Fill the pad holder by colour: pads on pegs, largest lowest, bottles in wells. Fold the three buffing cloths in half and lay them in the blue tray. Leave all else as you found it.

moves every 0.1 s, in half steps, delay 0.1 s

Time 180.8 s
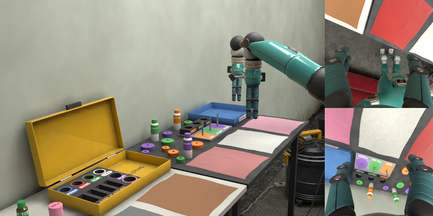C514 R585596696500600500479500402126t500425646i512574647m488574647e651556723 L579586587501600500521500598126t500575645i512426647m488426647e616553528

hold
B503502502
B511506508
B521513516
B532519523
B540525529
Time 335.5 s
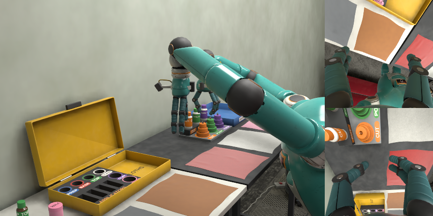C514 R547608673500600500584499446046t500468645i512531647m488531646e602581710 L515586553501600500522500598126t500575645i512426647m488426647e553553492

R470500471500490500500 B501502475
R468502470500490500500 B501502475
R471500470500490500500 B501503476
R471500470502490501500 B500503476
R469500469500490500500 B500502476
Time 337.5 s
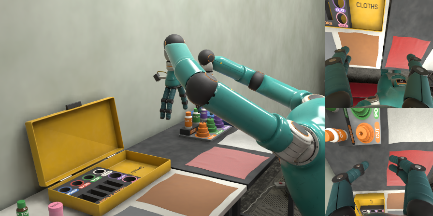C514 R547608673500600500584500446046t500468645i512531647m488531646e608582700 L511586591501600500551500586126t500575645i512426647m488426647e529553523

R488500487500496500500 B500501490
R489500490 B500501491
R491500491500498500500 B500501493
R493500492 B500501494
R494500495499498502500 B500501496
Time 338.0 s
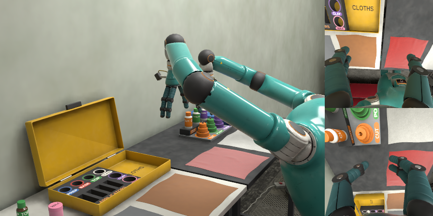C514 R547608673501600500584500445046t500468645i512531647m488531646e609581699 L512586595500600500554500584126t500575645i512426647m488426647e527553526

B500500497
R498500499
hold
hold
hold
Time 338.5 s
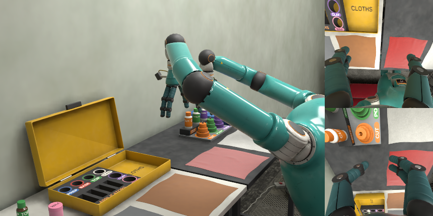C514 R547608673500600500584500445046t500468645i512531647m488531646e609581699 L512586596500600500554500584126t500575645i512426647m488426647e526553527

R504502496 L506506501500494500500t500492500i500508500m500508500
R510506489e509494504 L513512502500488500500t500488500i500512500m500512500
R513508484e511492505 L517516502500482500500t500489500i500511500m500511500
R514508480e513486504 L519520503500476500500t500491500i500511500m500511500
R516510477e513486504 L523526503500472500500t500493500i500511500m500511500
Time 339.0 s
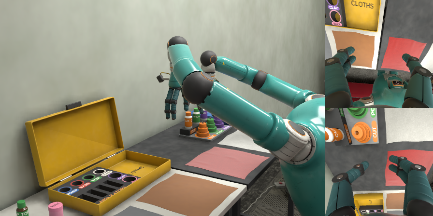C514 R549609670500600500584500445046t500468645i512531647m488531646e611581699 L515589596500600500545500589108t500563646i512438647m488438647e526553526

R519512476500502500500e516480504 L527528505500468500500t500494500i500511500m500511500
R521512472e518480504 L529528505500468500500t500494500i500511500m500511500
R525514468e516482504 L530528504500468500500t500494500i500511500m500511500e491512496
R526516466e512490504 L530528504500468500500t500493500i500511500m500511500
R528518462498502499500e507498504 L527532505501466498500t500492500i500511500m500511500
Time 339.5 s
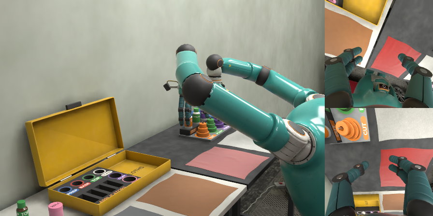C514 R555613663499600500583501445046t500468645i512531647m488531646e615576700 L522597597500600500517500598081t500553646i512455647m488455647e526555525

R528518462 L529530505501466498500t500491500i500512500m500512500e495510497
R528516462 L530528504500466500500t500491500i500505500m500505500e490516502
R528520462 L530530504500466500500t500491500i500505500m500505500e494510504
R528518462 L529530505500468500500t500490500i500503500m500503500
R527516464500502500500 L529528505500468500500t500498499i500504499m500504499
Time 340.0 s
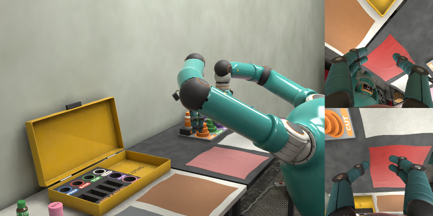C514 R562618653500600500583500444046t500468645i512531647m488531646e616576701 L530605599500600500485500599056t500540646i512467647m488467647e524557525

R525514468 L530528504500468500500t500489498i500511498m500511498
R524514470 L530530504501466498500t500498500i500501500m500501500e493512505
R522514469 L527530505501466498500t500489498i500506499m500506499e492514507
R521516471 L527530505500466500500t500500501i500496501m500496501e496506509
R521514472499502497500 L529528505500468500500
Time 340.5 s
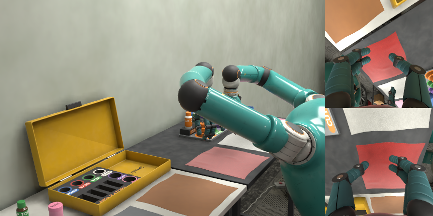C514 R569622644499600500582501443046t500468645i512531647m488531646e616576701 L538613600500600500456500590039t500530645i512474646m488474646e523559527

R519516476 L530530504500468500500t500503501
R515518479 L530530504500468500500
R513520482 L525526504500468500500
R513522484 L521522504501468498500i500499500m500499500
R510522489 L514518503503472499500
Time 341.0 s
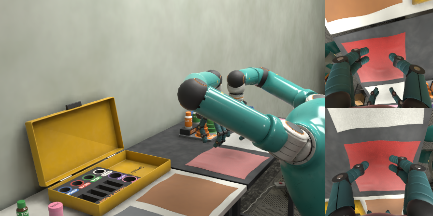C514 R574627638500600500582500442046t500468645i512531647m488531646e614577700 L545620601500600500431500572045t500532646i512470647m488470647e523558530

R506522492 L513516502500474500500e492512507
R503520495 L514520503500480500500
R502520496 L514530503500486500500
R502518496 L513536502
R501516498 L513540502
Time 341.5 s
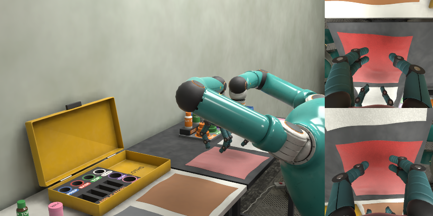C514 R575632636501600500582500442046t500468645i512531647m488531646e612580700 L549627602500600500418500558046t500532646i512469647m488469647e521560532

R500516500 L508538502
R500514500 L504534502
R500510500 L500526500
R500508500 L500518500
L500510500
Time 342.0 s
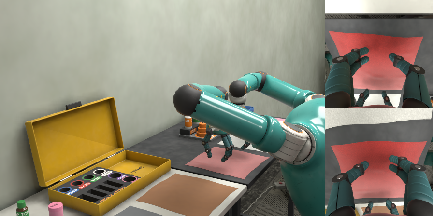C514 R575636636501600500582500442046t500468645i512531647m488531646e612582700 L550636602500600500419500558046t500532646i512469647m488469647e520564535

hold
hold
hold
R499510502 L501510498
R499520502 L501520498
R499522502 L501522498
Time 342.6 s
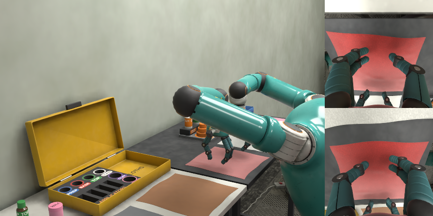C514 R575638636501600500582500442046t500468645i512531647m488531646e612583701 L551638602500600500419500558046t500532646i512469647m488469647e519565535

R498522504 L499522497
R499520502 L502520496
R499516502e502500501 L501516498
R499512502 L501512498
R499508502 L501510498
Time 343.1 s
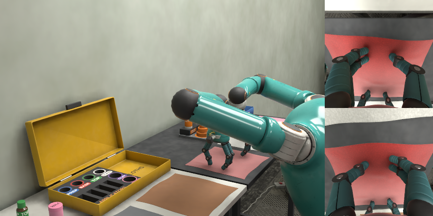C514 R575643637501600500582500442046t500468645i512531647m488531646e612585701 L551643601500600500419500558046t500532646i512469647m488469647e518567536

R500506500
hold
hold
R499504502498500499500t500504500i500498500m500498500 L498504499499500497500t500497500i500502500m500502500
R499504502497500496500t500512498i500491499m500491499 L497502501497500496500t500493498i500505499m500505499
Rt500520495i500485497m500485497 Lt500497500i500501500m500501500
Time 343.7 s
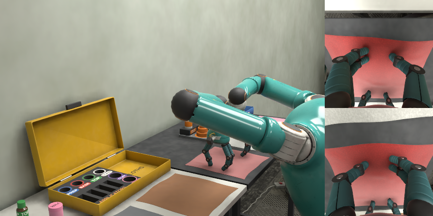C514 R575643637501600499582499442045t500468645i512531646m488530646e612585701 L551644601501600500419501558045t500532646i512470647m488470647e518568536

Rt500522493i500483496m500484496 Lt500490498i500507499m500507499
Rt500495502i500503502m500503502 L503502499t500483495i500513497m500513497
Ri500509503m500509503 Lt500481494i500515496m500515496
Rt500487504 Lt500489497i500510498m500510498
Rt500492502i500508501m500507501 Lt500513505i500491503m500491503
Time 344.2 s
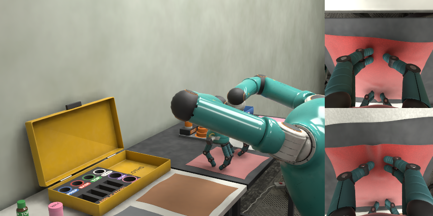C514 R575644637502600499582498442024t500479644i512520645m488521645e612586701 L551644601502600499419502558014t500514641i512483644m488483644e518568536

Rt500493502i500506501m500506501
R500500500t500492502i500506501 Lt500514504
Rt500492502m500504501 Lt500509502i500494501m500494501
Rt500492501i500502500m500502500 Lt500508501i500496500m500496500
Rt500493501i500499500m500499500 Lt500507501i500496500m500496500
